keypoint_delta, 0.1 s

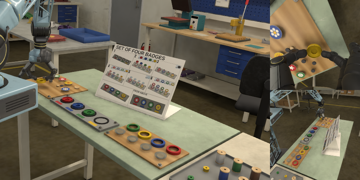R -460 575 1616, 0 100 0, -99 0 -14, 42, tips 0 -36 158, 30 113 166, 0 29 160, -30 113 166. Camera 615, 3 34 94, 100 -9 0

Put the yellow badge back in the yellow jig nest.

R535497465495501500504500501t500501500i500500499m500498499r500500500
